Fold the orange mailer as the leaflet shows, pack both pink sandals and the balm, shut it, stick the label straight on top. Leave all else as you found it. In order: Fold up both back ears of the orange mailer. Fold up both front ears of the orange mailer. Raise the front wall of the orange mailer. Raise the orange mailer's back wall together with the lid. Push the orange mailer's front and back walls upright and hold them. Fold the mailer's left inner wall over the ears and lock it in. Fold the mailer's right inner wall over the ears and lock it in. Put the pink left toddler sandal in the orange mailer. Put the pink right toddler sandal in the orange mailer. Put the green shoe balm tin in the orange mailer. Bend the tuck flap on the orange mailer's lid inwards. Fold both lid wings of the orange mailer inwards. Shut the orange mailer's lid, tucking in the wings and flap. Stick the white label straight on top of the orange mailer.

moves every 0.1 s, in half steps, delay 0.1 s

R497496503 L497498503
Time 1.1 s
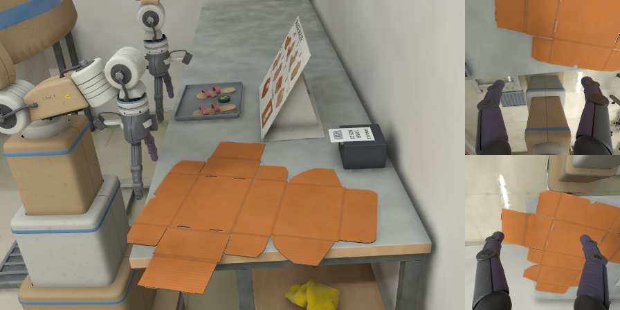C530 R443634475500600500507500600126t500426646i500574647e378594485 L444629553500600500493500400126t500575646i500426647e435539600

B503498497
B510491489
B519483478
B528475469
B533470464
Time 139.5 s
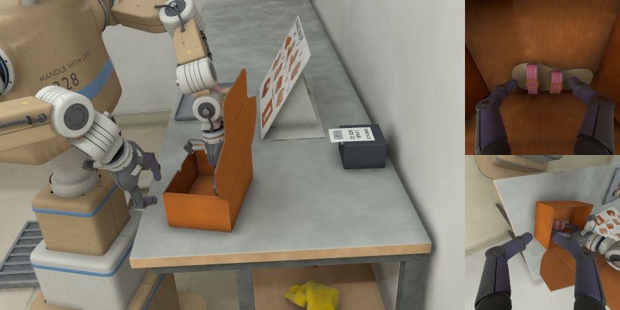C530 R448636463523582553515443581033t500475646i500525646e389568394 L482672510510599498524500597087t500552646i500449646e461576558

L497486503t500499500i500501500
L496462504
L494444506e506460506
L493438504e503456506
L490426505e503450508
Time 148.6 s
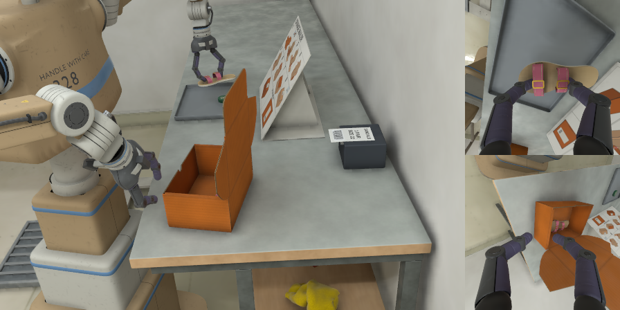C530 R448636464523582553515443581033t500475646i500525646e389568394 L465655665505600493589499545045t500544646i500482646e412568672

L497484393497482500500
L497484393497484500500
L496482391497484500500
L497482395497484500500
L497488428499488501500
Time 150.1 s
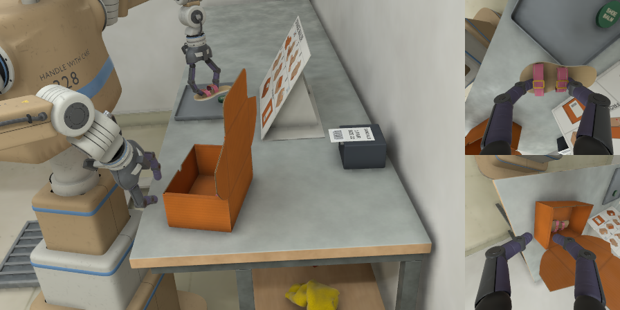C530 R448636464523582553515443581033t500475646i500525646e389568394 L465649622506600493576500565044t500544646i500483646e429572667

L496492458500494503500e541496483
Re500502503 L498490421499488507500e577472460
L499490400500484508500e602454436
L499490394500484508500e603446418
L496490391500484506500e596444401
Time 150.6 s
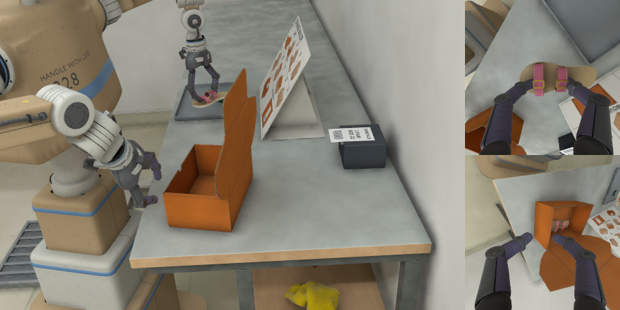C530 R448636464523582553515443581033t500475646i500525646e389568394 L465648605502600494570503572044t500543646i500483646e444567659

L496490391503482503500e590444387
L494492393503482497500e577460381
L494490390500482492500
L494492393497482489500
L496492394497482492500
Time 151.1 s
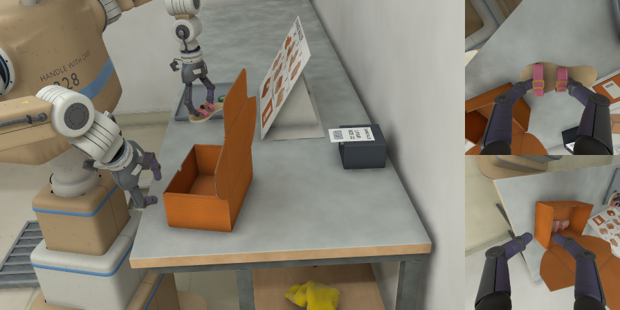C530 R448636464523582553515443581033t500475646i500525646e389568394 L464646576505600496558500582044t500544646i500483646e466555629

L496494391496482496500
L496494394497482497500
L497494393499482499500e506494390
L496496394497484500500e494496393
L496498394497484500500e483490393
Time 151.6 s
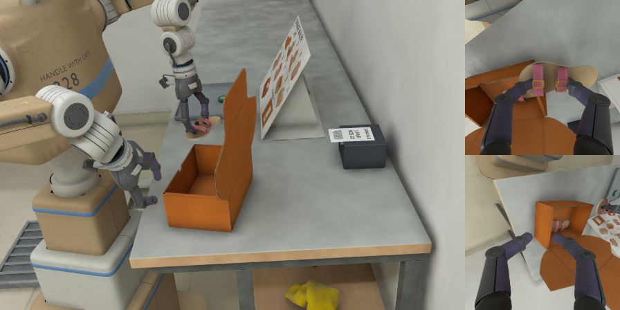C530 R448636463523582553515443581033t500475646i500525646e389568394 L464645546509600497543499590044t500544646i500483646e472553597

L496498397499484499500e476490397
L497496395499482499500e470498400
L499494397497482500500e466508408
L499496408497486500500
L498496429497490497500
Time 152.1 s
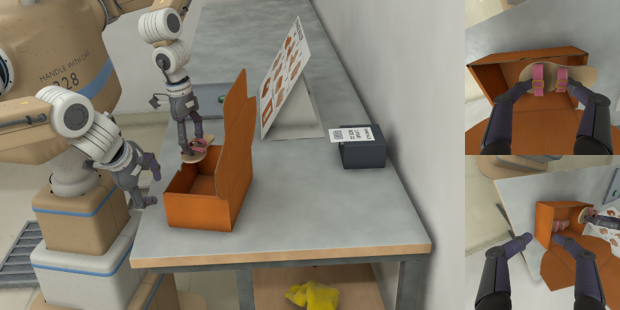C530 R448636463523582553515443581033t500475646i500525646e389568394 L463645518509600498528499596045t500544646i500483646e465552569

L497496456497492497500
L497496483
hold
hold
L500498503
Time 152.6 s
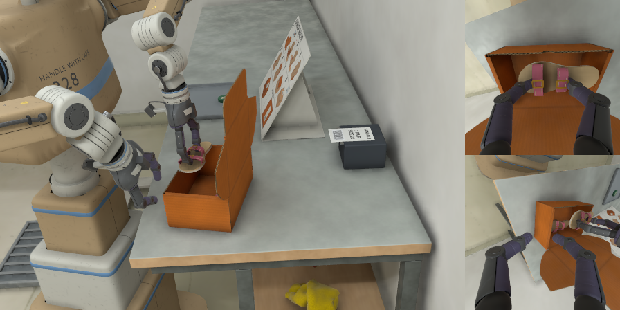C530 R448636464523582553514443581033t500475646i500525646e389568394 L463645510510599497524500597045t500544646i500482646e461553560

hold
L500502503
L503518503
L506538503
L507562501
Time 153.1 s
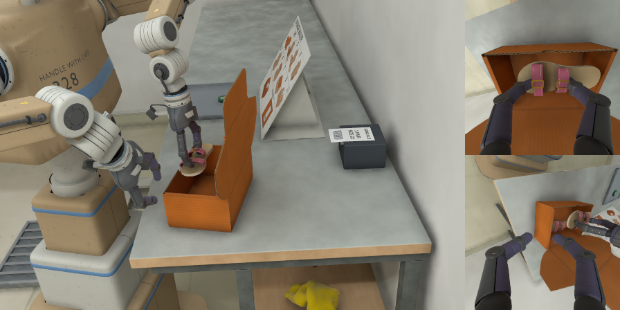C530 R448636463523582553515443581033t500475646i500525646e389568394 L464648509510599497524500597047t500545646i500482646e461555560

L504576501
L501582501
L499576504
L499552504
L497530503
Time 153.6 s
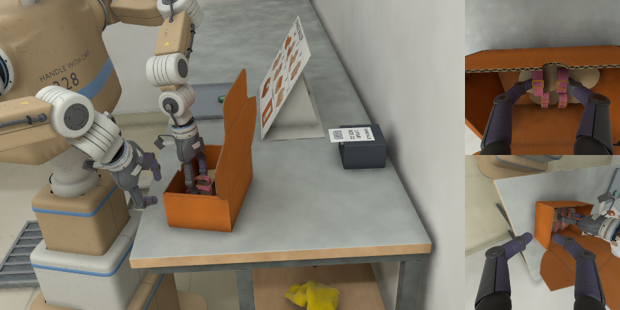C530 R448636463523582553515443581033t500475646i500525646e389568394 L465668509510599498524500597045t500544646i500482646e461569557

L499514501
L497508503
hold
hold
L500496503
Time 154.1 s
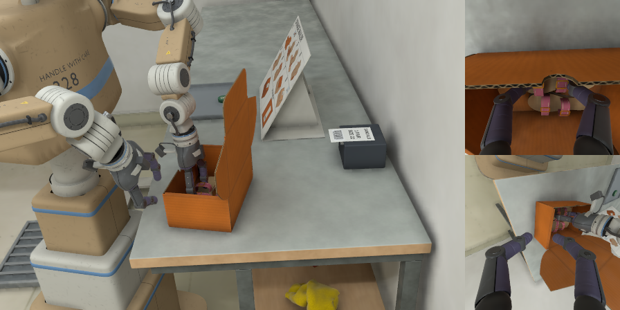C530 R448636463523582553515443581033t500475646i500525646e389568394 L465672509510599497524500597045t500543646i500482646e461573557

hold
Lt500494499i500508497
Lt500498500i500503499
Lt500502500i500499500
Lt500504500i500497500
Lt500505500i500494500
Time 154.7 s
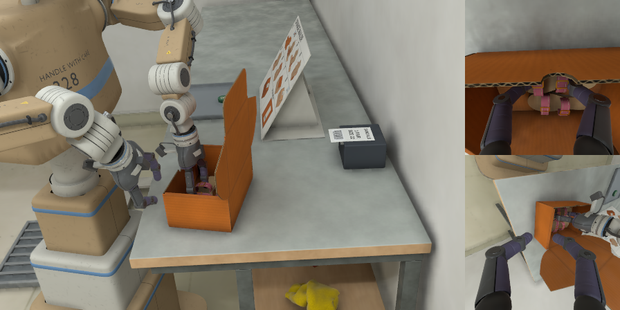C530 R448636463523582553515443581033t500475646i500525646e389568394 L465672509510599497524500597047t500545646i500481647e461573557

Lt500518500i500468499
Li500462498
Lt500508500i500474499
Lt500496500i500492500
Lt500491500i500502501
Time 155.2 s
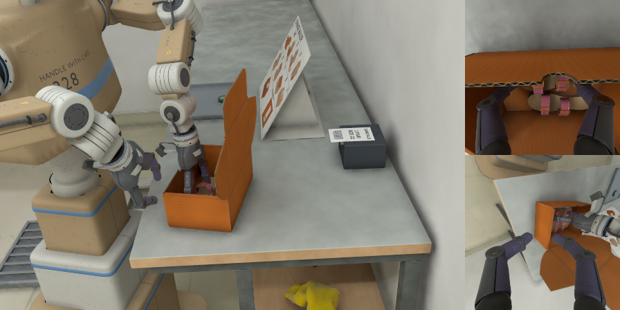C530 R448636463523582553515443581033t500475646i500525646e389568394 L465672509510599497524500597098t500562646i500448646e461573557

Lt500490500i500504501
hold
hold
hold
hold
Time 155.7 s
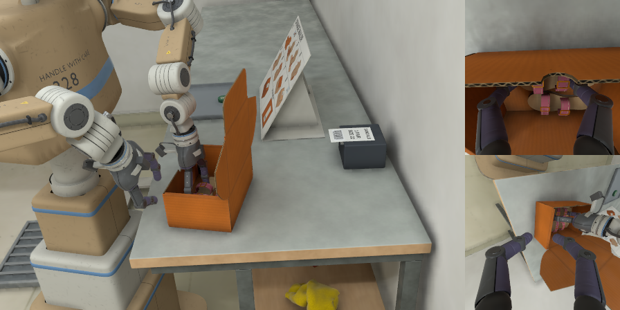C530 R448636463523582553515443581033t500475646i500525646e389568394 L465672509510599497524500597084t500550646i500450647e461573557

hold
L497492503
L496470504
L494450503
L494440503
L493436504
L492414506
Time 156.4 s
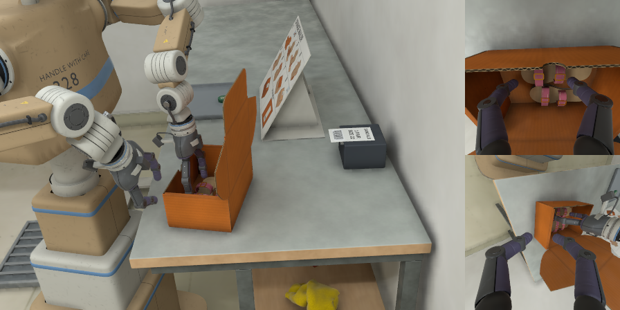C530 R448636463523582553514443581033t500475646i500525646e389568394 L464664509510599497524500597084t500550646i500450647e462567558

L489404514
L493412543500506500500e508432541
L496436562500510500500e511432555
L497466547e505458535
L498488520501502501500
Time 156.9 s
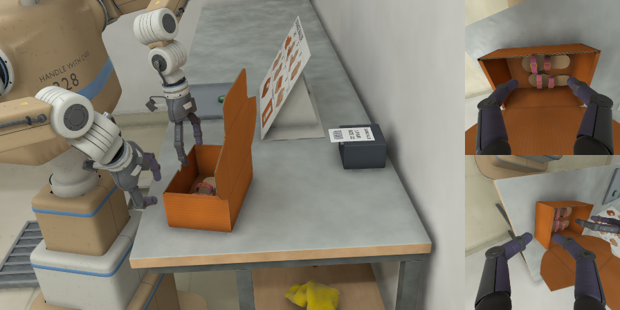C530 R448636463523582553514443581033t500475646i500525646e389568394 L463643517511599496527501596083t500550646i500450647e464551568

hold
hold
hold
hold
L499498507
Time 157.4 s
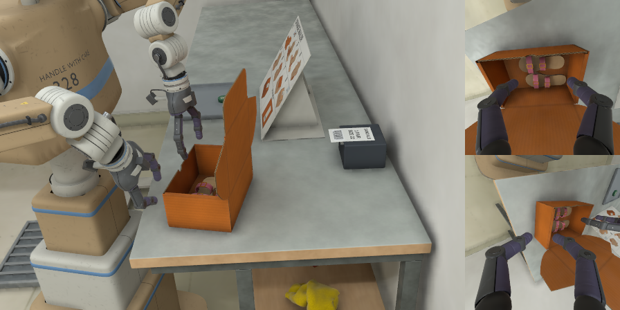C530 R448636463523582553515443581033t500475646i500525646e389568394 L463642519510599497528500596083t500550646i500450647e464549569

L499500507
hold
L499498504
hold
hold
L501502548499508499500t500496500i500507500
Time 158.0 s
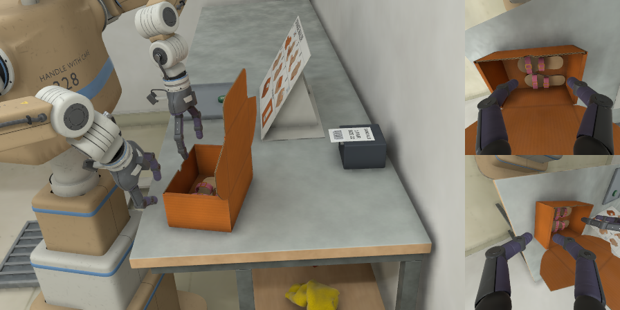C530 R448636463523582553515443581033t500475646i500525646e389568394 L463642520510599497528500596083t500550646i500450647e464549570

L507506595499516499500t500492500i500511500
L507508617499518499500t500492500i500511500
L507508614499518499500t500492500i500504500e520496601
L507508612500518497500t500494500i500505500
L507508612501518499500
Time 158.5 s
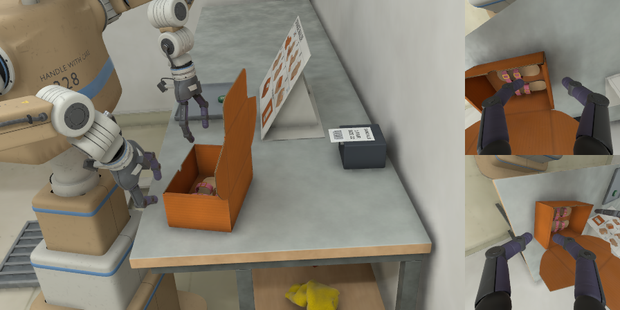C530 R448636464523582553514443581033t500475646i500525646e389568394 L465644544511599493542501591063t500540646i500460647e470548590

L507508612500518500500t500499499i500503499
L509508616500518500500t500495499i500508498
L510506614500518500500t500498500i500504499e471514627
L509506613500518503500i500499500e457516627
L507506612500518503500
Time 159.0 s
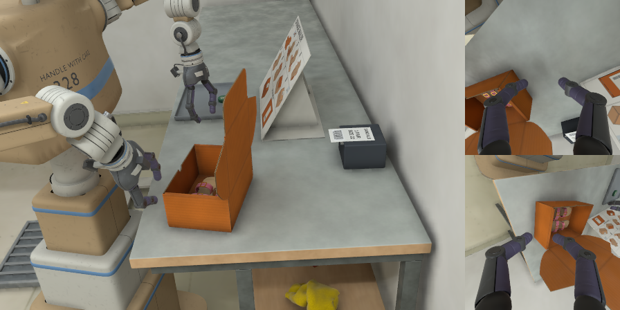C530 R448636464523582553515443581033t500475646i500525646e388568394 L468646574510599491556502583051t500535646i500468646e467551623

L507506612499518499500t500501500
L507508614498518496500
L507506612500516494500
L507508609500516494500
L509508607501518496500
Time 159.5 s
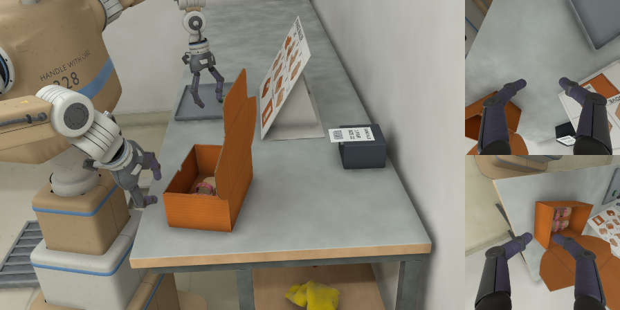C530 R448636464523582553514443581033t500475646i500525646e388568394 L470649603510599487569503572056t500536646i500464646e446561656

L509512613501518496500
L509514610500518497500
L507514609500518497500
L509514610501518499500
Re501500501 L509516613503518497500e468506508
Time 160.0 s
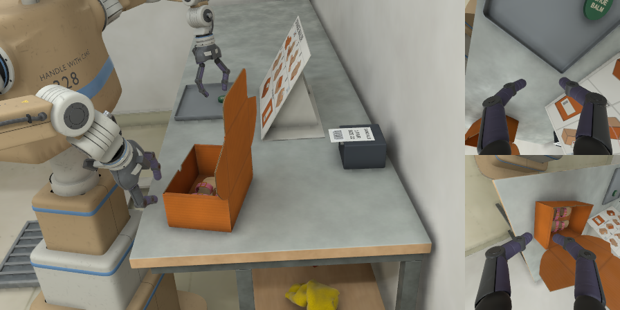C530 R448636464523582553515443581033t500475646i500525646e389568394 L472653633510598483580502560056t500536646i500464646e422575669

L510516609503516497500e480494506
L510514609501516496500
L510514606500518497500
L510510592501516499500
L507508568503510497500
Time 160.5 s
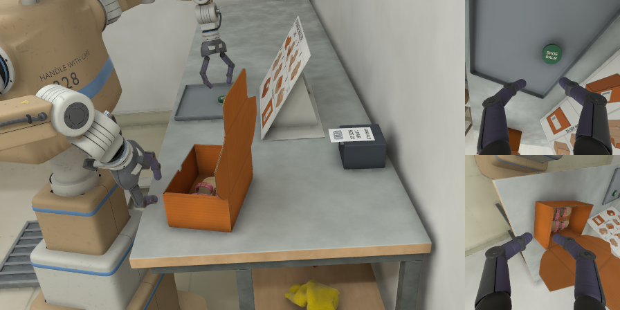C530 R448636464523582553515443581033t500475646i500525646e389568394 L475658661509598480589501546056t500536646i500464646e417575671

L505502535503506497500
hold
hold
hold
hold
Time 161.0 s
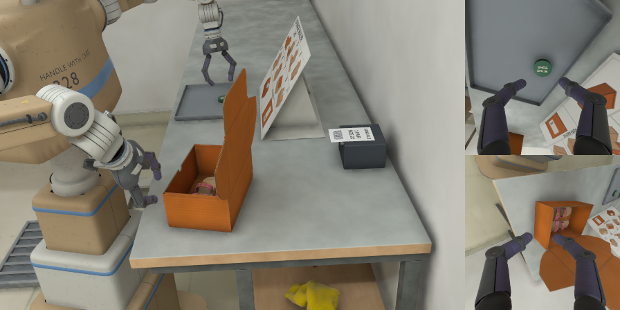C530 R448636464523582553515443581033t500475646i500525646e389568394 L476659668509598481590500543056t500536646i500464646e420574670

hold
hold
L500496494
L498496493
hold
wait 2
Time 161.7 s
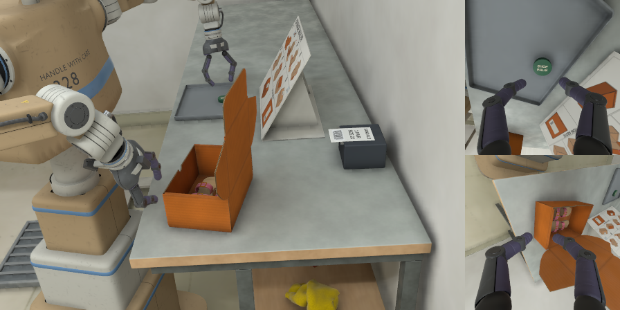C530 R448636464523582553515443581033t500475646i500525646e389568394 L476659667509598481590500543056t500536646i500464646e420574670

L500514497t500498500i500503500
L500532494t500494499i500509499
L500538494t500498500i500503500
L500538494t500494499i500508499
L500538497t500502501i500497501
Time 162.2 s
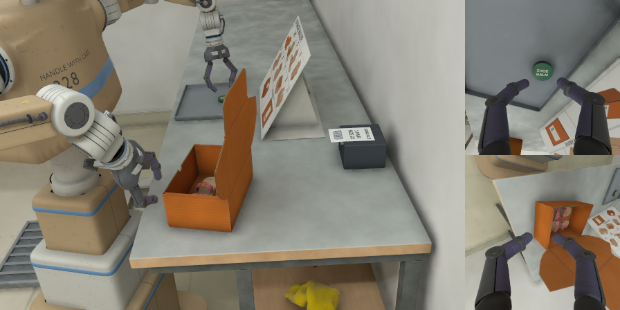C530 R448636464523582553515443581033t500475646i500525646e389568394 L476666667508598481590500543047t500533645i500469646e422575670

L499534499
L497526500
L497518497t500501500
L497508497
hold
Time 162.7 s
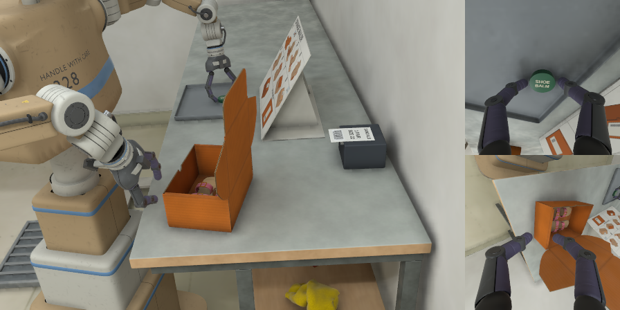C530 R448636464523582553515443581033t500475646i500525646e389568394 L476674666509598481590500543051t500534646i500467647e425575669

Li500499500
hold
Lt500495500i500505500
hold
Lt500495500
Lt500495500i500505500
Lt500499500i500501500
Lt500496499i500507499
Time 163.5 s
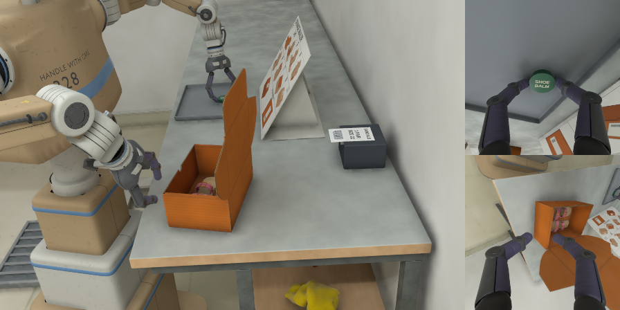C530 R448636464523582553515443581033t500475646i500525646e389568394 L477674666509598481590500543041t500529646i500471647e425575668

Lt500492497i500514496
Lt500489497i500518495
hold
Lt500488497
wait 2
L497484500
L497468497
L498436490
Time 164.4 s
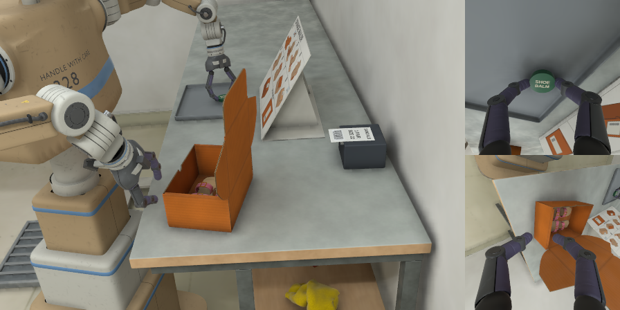C530 R448636464523582553515443581033t500475646i500525646e389568394 L477673667509598481590500543039t500528646i500472646e425575669

L497412477500502500500
L494422442499506501500
L493450408497508500500
L494470393497510500500
L494476390497512500500
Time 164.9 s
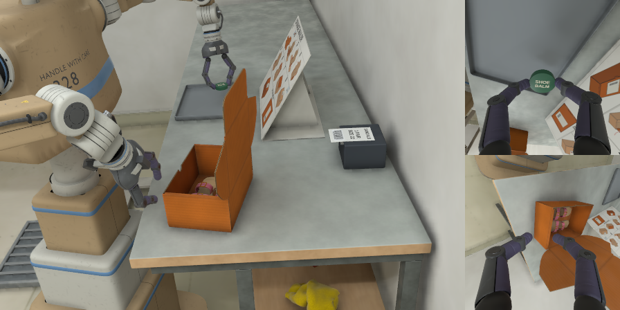C530 R448636464523582553515443581033t500475646i500525646e389568394 L476657652509598480592500539039t500528646i500472646e419574670

L493478388496512502500
L491478387496510502500
L490478389494510500500
L491478387494512500500
L491480390496512502500
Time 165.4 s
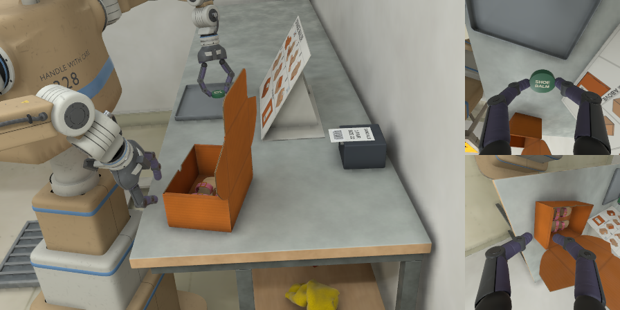C530 R448636464523582553515443581033t500475646i500525646e389568394 L474652623507597478596500529039t500528646i500472646e426573668

L493482386497512500500e570480467
L493486388496510499500e572476458
L493486388494510500500
L490488389496512502500
L491488390497512500500
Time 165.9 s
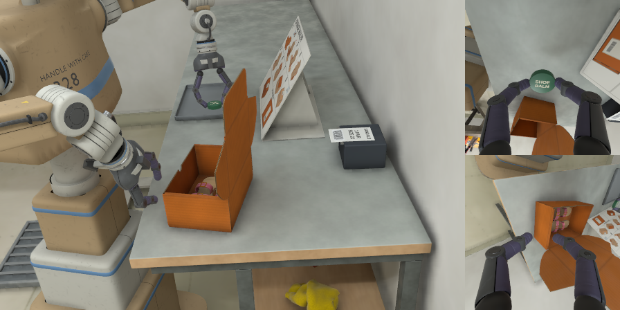C530 R448636464523582553515443581033t500475646i500525646e389568394 L473648593504597475598501519039t500528646i500472646e444568658

L494488390496510499500
L494488390494510500500e567482418
L491490390494510500500
L491490390496512499500
L491494390496512499500
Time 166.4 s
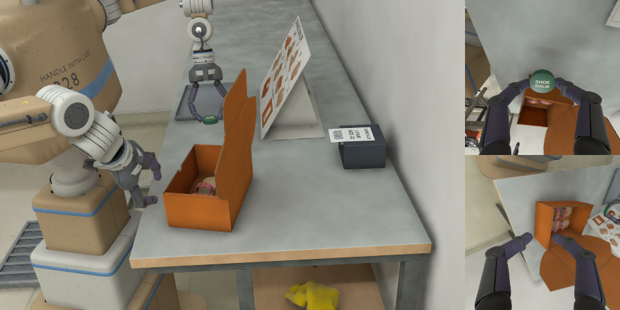C530 R448636464523582553515443581033t500475646i500525646e389568394 L471646563501596472600501510039t500528646i500472646e464563637

L493498388496510499500
L493500391496510499500
L493500391496512499500
L493500391496512499500e513500396
L493500391496510499500
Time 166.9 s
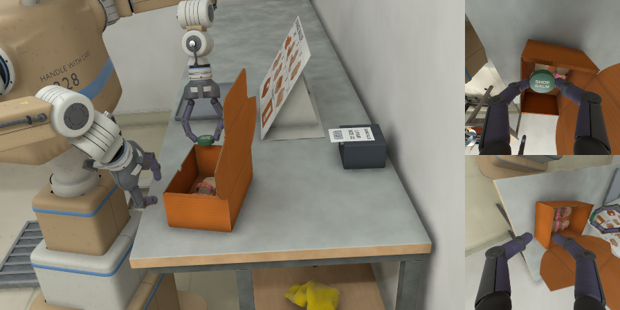C530 R448636464523582553515443581033t500475646i500525646e389568394 L470646533498595469600501499039t500528646i500472646e474564609

L493500391496510499500
L493502394496510499500
L494500395496510499500
L494500398496510499500
L495500412497508497500
